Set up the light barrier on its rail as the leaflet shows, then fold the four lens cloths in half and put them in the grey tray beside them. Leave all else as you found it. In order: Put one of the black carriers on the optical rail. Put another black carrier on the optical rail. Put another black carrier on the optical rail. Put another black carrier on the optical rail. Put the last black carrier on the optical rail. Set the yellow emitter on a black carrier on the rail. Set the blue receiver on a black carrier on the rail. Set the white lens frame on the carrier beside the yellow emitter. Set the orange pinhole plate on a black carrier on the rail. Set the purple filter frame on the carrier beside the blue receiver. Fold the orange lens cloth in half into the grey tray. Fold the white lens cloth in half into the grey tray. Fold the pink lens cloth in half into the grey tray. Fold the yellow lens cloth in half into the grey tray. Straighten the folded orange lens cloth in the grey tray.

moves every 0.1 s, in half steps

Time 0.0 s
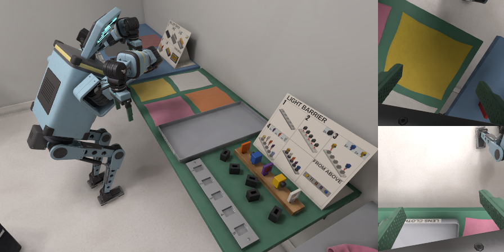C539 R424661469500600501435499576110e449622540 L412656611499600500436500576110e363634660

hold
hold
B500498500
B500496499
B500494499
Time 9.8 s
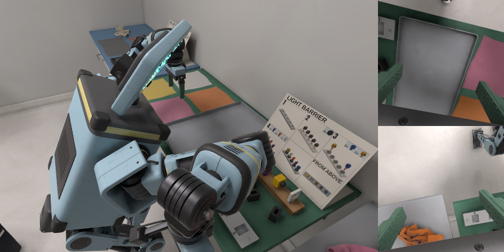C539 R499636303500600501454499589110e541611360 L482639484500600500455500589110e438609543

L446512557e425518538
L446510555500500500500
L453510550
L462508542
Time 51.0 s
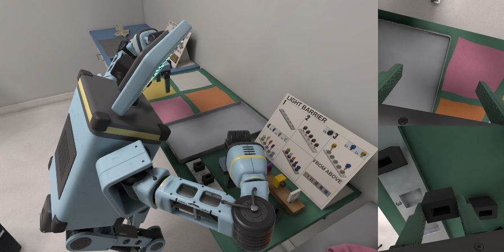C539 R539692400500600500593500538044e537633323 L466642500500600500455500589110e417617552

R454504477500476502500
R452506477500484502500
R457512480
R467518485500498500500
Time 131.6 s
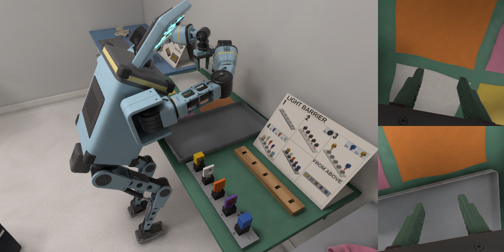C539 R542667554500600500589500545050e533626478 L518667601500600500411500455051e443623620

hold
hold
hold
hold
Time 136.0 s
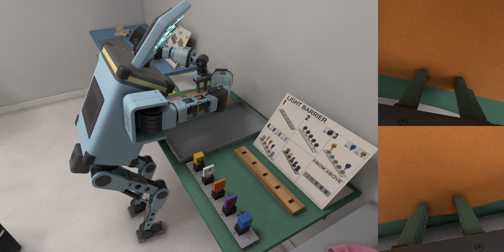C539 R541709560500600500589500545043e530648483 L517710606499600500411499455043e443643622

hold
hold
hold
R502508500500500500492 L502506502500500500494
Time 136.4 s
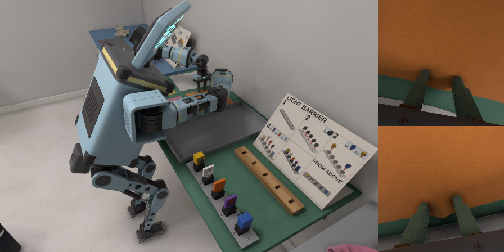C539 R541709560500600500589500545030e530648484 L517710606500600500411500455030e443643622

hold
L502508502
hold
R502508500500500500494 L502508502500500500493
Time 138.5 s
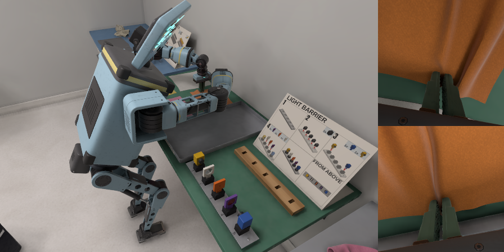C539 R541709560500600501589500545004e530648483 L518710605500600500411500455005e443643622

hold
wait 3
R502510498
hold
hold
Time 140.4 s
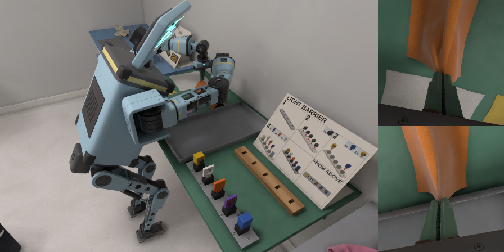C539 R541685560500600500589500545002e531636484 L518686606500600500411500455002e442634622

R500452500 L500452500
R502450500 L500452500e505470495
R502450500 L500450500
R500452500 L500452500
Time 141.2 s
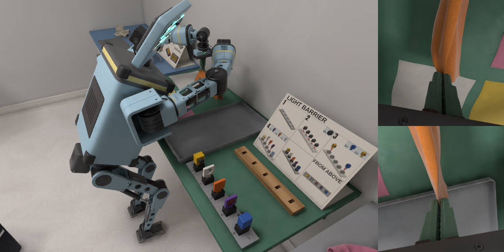C539 R541668560500600499589500545002e528626485 L518669606500600500411500455002e442625620

R500494500 L500494500
hold
hold
hold
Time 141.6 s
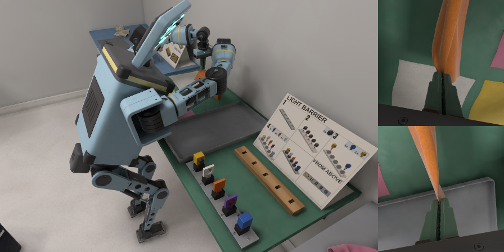C539 R541667560500600499589500545002e528626485 L518668606500600500411500455002e442624620

hold
hold
hold
hold
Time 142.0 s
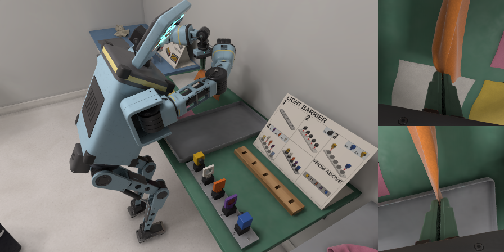C539 R541667560500600499589500545002e528626485 L518668606500600500411500455002e442624620

hold
hold
hold
hold
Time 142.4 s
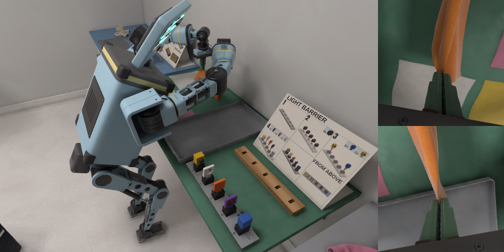C539 R541667560500600499589500545002e528626485 L518668606500600500411500455002e442624620

hold
hold
hold
hold
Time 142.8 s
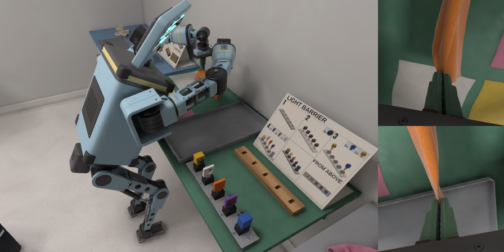C539 R541667560500600499589500545002e528626485 L518668606500600500411500455002e442624620

hold
hold
hold
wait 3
R503500495 L504500497502500500500
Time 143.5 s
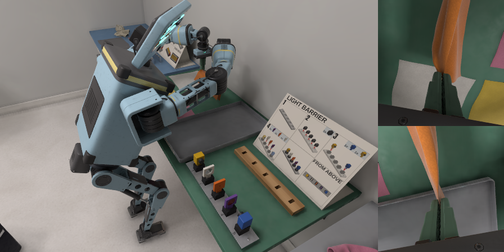C539 R541667560500600499589500545002e528626485 L518668606500600500411500455002e442624620

R509500491502500498500 L509500493504500497500
R519500481503500493500 L517500481503500495500
R528500471505500491500 L526500472505500491500
R535500464506500489500 L535500464506500489500
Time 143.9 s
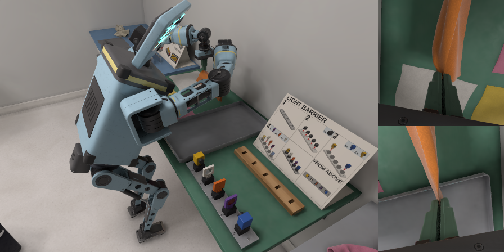C539 R545667556505600502589495545002e532626480 L521668602504600502411505455002e445624619

R540500459506498489500 L541500461508500487500
R544500457506498487500 L542500459508498487500
R544500457506500487500 L542500459508498487500
R544498459508500487500 L544498459508500485500
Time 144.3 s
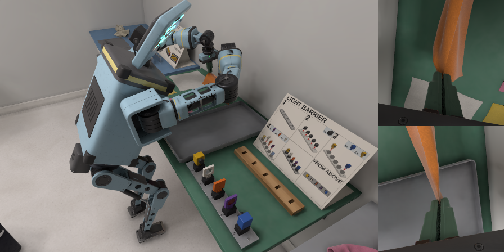C539 R554667547514599507588484545002e538626467 L531668593514599508412516455002e451624615

R544498457508500485500 L544500459508500485500
R542500457508500485500 L542500459508500485500
R542500459506498487500 L540500459508500485500e529488475
R542500459506498487500 L540498459508498485500e527492476
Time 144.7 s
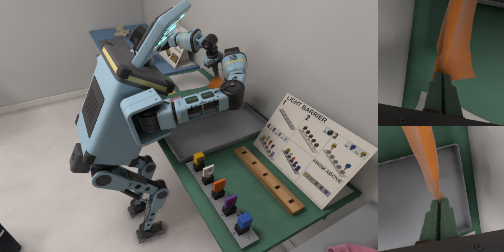C539 R564667538525596513585472545002e542626455 L540669584525596514415528456002e457623610

R544498459508500485500 L543498461508498485500e528494473
R544500459508500485500 L545502461508500487500e530498471
R545502461508500485500 L545502461510500484500
R545506461508500485500 L545504463510500484500
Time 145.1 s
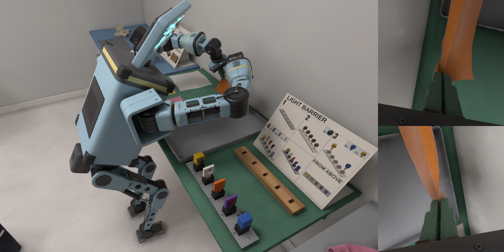C539 R573667529536592519581460543002e544627443 L549668575535592520419540457002e463622604

R545508463508500485500 L543508465508500485500
R547510462508500485500 L545510465508500485500
R547510462508498485500 L545512465508500485500
R547512462508498485500 L547512464510500484500
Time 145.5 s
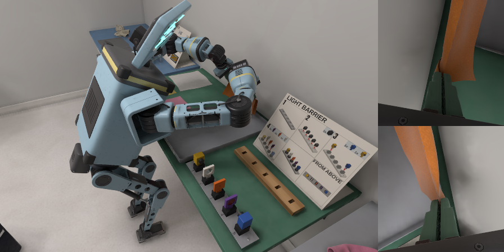C539 R583669521546586524576448540002e545631432 L559671566545586524424552460002e470624596

R547514464508500485500 L547514466510500484500
R547516464508500485500 L546516469510500484500
R545516467508500485500 L546516469508500485500
R540514470506500487500 L540514474508500487500
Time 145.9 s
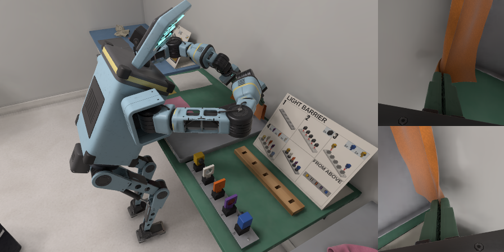C539 R593672513555578529569438537002e544635422 L569674559555578530431562464002e476626588

R535512474506500489500 L535512478506500489500
R524510482505500491500 L524508486505500491500
R515506490 L513506492
R508500497 L504502499502498498500
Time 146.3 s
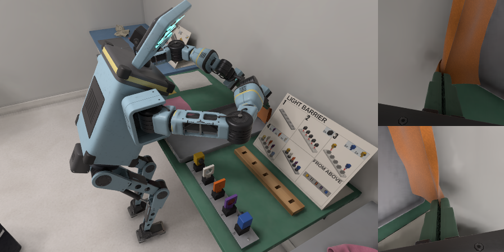C539 R599674509559574532565433535002e543637418 L575676554560574532435568466002e479628582

R502500500500500498500
R500500500 L500500502
hold
hold
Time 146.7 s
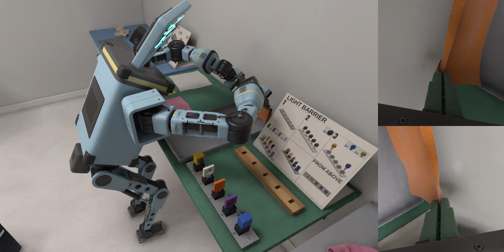C539 R599674509560574532565432535002e543637418 L575676555560573532435568466002e479629582

hold
hold
hold
hold
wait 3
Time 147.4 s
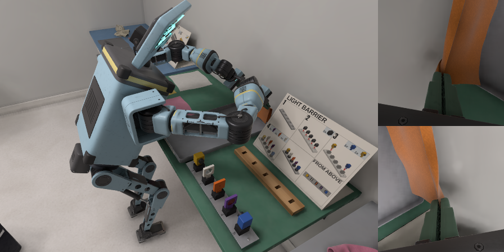C539 R599674509560574532565432535002e543637418 L575676555560573532435568466002e479629582

R504502501 L503502504
R509504503 L507504505
R513510506502502498500 L513510508502500498500
R517516507501502496500 L516516510
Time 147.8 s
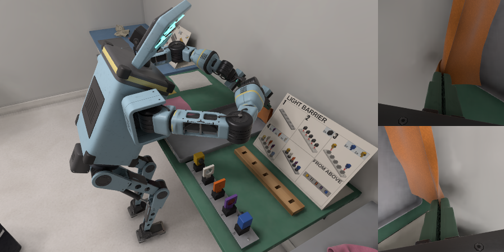C539 R601676510561573532564432534002e544638419 L577677556560573533436569466002e480629581

R517520507501500496500 L516522510502500498500
R515524508e501506506 L516524510503500495500
R509528503502500498500 L509528507
R500532500 L500532502
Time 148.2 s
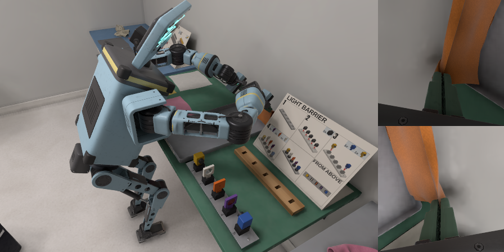C539 R603681512562572533563430534002e544640421 L580683557562571534437570467002e481633580

R495534497 L496534499
R493534495 L491534497
R489526492 L489528494
R484520490498500500500 L485520492498500502500
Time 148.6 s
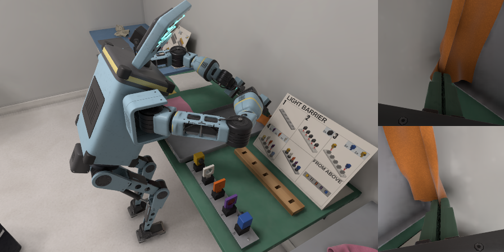C539 R601688511562572533563430534002e544643419 L578690556562571533437570467002e480636581

R480514487498500502500 L478516489
R473512484498500502500 L474512486499500504500
R469512483497500505500 L469512484499498504500e493490509
R467512481497500505500 L467512483499498504500e497492507
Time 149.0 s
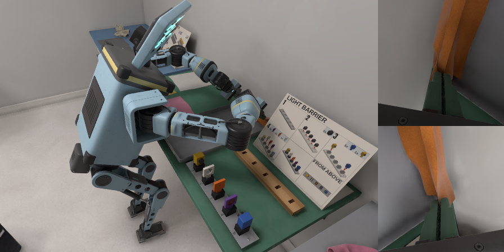C539 R595690507560574532565432535002e543644416 L571692553560573533435568466002e480636583

R469514483497502505500 L467512483497500507500
R471516482497502507500 L469514484497500507500
R471514484497500507500 L472514486497500505500
R474516486497500507500 L474520486497500507500
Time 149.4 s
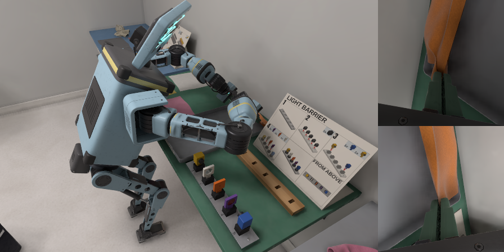C539 R589693504556577530568436536002e542645412 L565695549557576530432564464002e479636585

R476520486497500507500 L474520486497500507500
R474520486495500507500e496498488 L474520486497500507500
R474520486495500507500e497498490 L474520486497498509500
R476518486495500507500e497502490 L474520488495498509500
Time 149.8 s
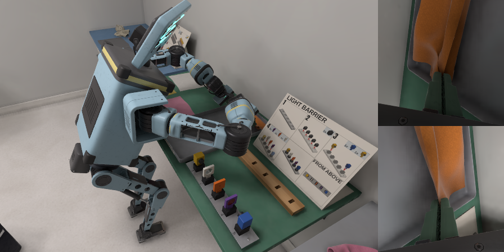C539 R583698501552581528571441538002e541645410 L559700546552580529429560462002e478637585

R473522484495500509500e497504490 L474522486495500509500
R474520486495500509500e499498494 L476520488495500509500
R478518487495502507500e499500494 L478518487497500509500
R482514489497500507500 L482514491497500507500
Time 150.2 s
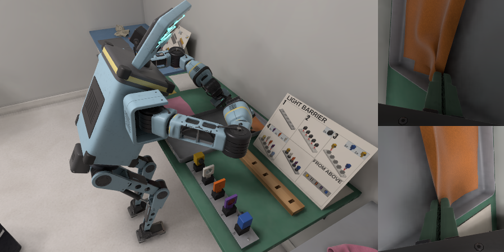C539 R578702498548584525574446540002e541645408 L554704544547584526426554461002e478640586

R489508492497500505500 L487510494497500505500
R493508495 L491508495
R496504499498500502500
hold
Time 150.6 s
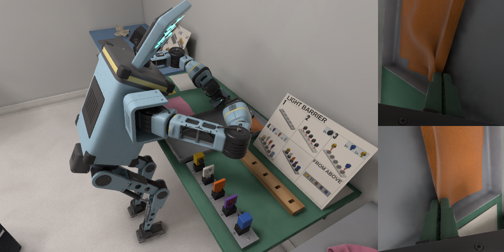C539 R576703497546586524575448541002e540646408 L552705543546585525425553460002e478640586

hold
hold
R502500500500500500520 L500500502500500502520
hold
L500500500500500500500
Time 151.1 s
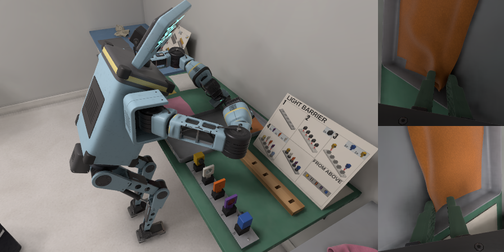C539 R576703497546586524575448541022e540646408 L552705543545585525424552460022e478640586

L500500498
R496500501 L498500498
R491498497 L493498497
R487494492 L485494494
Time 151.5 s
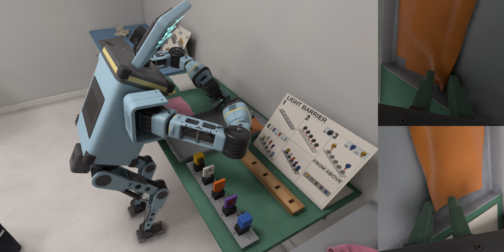C539 R575703497546586524575448541022e540646407 L552705543546585525424552460022e478640587

R480490487 L476490490
R473484484 L471484484
R471476484498500502500 L471476484498500502500
R476468486497502509507 L474470486495500509508
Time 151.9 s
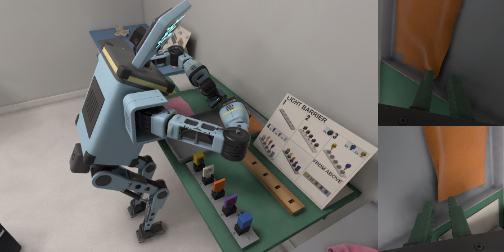C539 R570699493545586524576449541022e539644404 L546701540545586525424552460022e477638588

R477460485492502515500 L478462487492500515500
R480456489489500520507 L480456489491500518505
R483452493489500520500 L483454493489500520500
R486454498489502520500 L487454496489500522500
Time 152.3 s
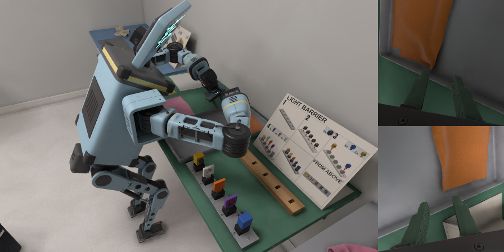C539 R566690491534592518582462543035e539639404 L541692538534592519418539457035e476633589

R488456504489502520500e510472525 L490456502489500520500
R493458509491500520504e509472533 L493458507489500518504e498482502
R494458515491500518500e509472533 L494458515491500518500
R497456521491500518500e511472543 L497456519491500518500
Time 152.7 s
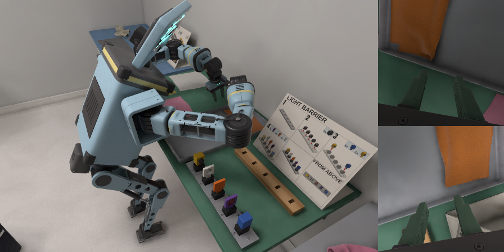C539 R564680493521597511586477545039e541633410 L540682539520597511414523455039e475629589

R498462525489500518500 L498464525491500520500
R500462526491502518500 L502462528490500516500
R502466526492502515500 L502468526492500513500
R503474522496500511500 L501476522494500511500
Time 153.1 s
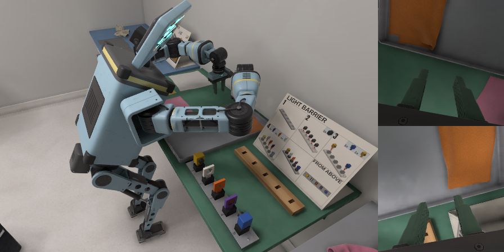C539 R564672498507600503589492546039e543629421 L540674545508600505412509454039e475627590

R502484516497500507500 L502484514497500507500
R501494508 L503492508499500504500
R500498502
R500500500500500500500
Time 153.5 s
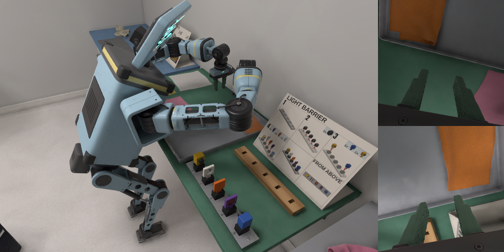C539 R564670500504600502589495546039e544628425 L540672547504600503412505454039e475626589

hold
R500500500
R499500504 L499500504
R498500510 L496500511
R491498522 L491498524
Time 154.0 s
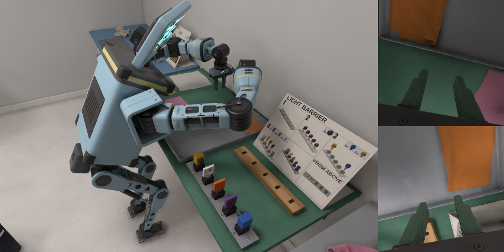C539 R564670501504600502589495546039e544628426 L540672548504600503412505454039e474626590

R485496537 L485496537500502500500
R480496552500502500503 L480496552500502500503
R473496563498502502500 L476496564498502502500
R472496567498502502500 L474494569
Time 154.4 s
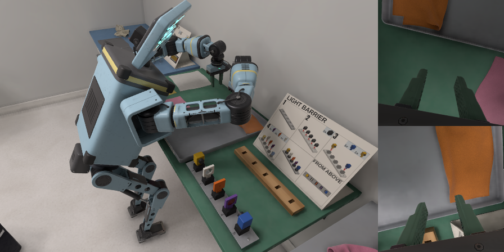C539 R559669512503600501589497545042e545627436 L536671558503600502411504455042e469626598

R470496569500502500500 L474494571500502502500
R470494569500502500500 L474494571500502502500
R472494569500502500500 L472494571
R472494569500502500500e484486569 L472494569498502502500
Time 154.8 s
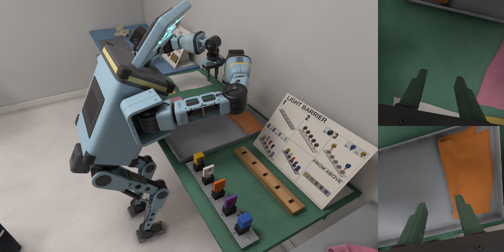C539 R553668527502600501590498544042e543626451 L530670574502600502410503456042e461627608

R470494569500502500500 L474494569498504502500
R470494569500502502500 L474494569500504500503
R470496569500502502500 L472496571500502500500
R472496569500502500503 L472494571500502502500
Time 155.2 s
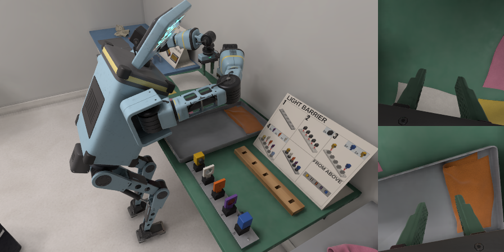C539 R547667542501600500591499542042e538624466 L525669590502600501409502458045e452627615

R472494569500502500500 L474494571
R473494563e480498542 L476494564500502502500e467494519
R476496554500502500500 L478496556
R482500543 L486498541
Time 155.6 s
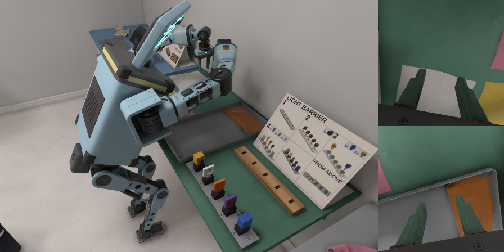C539 R541666556501600500591499541045e531623480 L520667604501600501409501459045e445627619

R490500528 L490500528
R496498513 L496498515
R499498504 L499498504500500500500
hold
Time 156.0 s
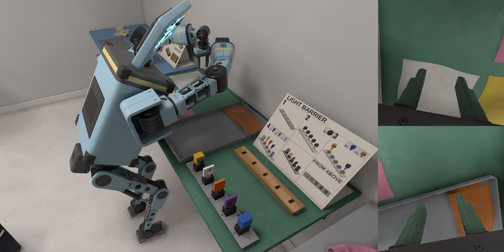C539 R539666560500600500591500541045e528623485 L518667608501600501409501459045e443627620

hold
hold
B500501500
B500504500
B500508500
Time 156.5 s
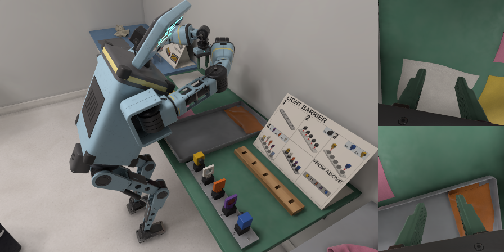C539 R539666560500600500591500541045e528623485 L518667608500600501409501459045e443627621

B500512500
B500517500
B500521500
B500524500
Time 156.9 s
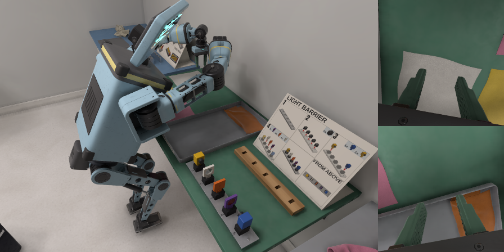C539 R536666567500600500591500541045e524623491 L515667614500600501409501459045e439627627

B500527500
B500530500
B500532500
B501534500
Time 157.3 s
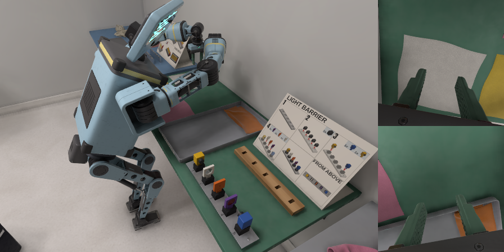C539 R530666578501600500591500541045e518623503 L509667626501600501409501459045e433627639

B501536500
B500537500
B500538500
B500538500
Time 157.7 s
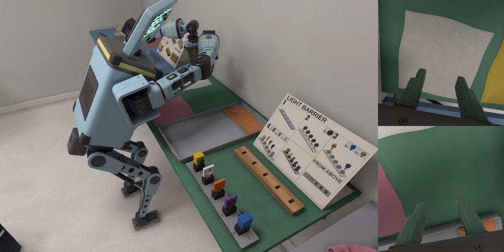C539 R523666593501600500591500541045e511623517 L502667640501600501409501459045e426627653

B500537500
B500536500
B500535500
B501533500
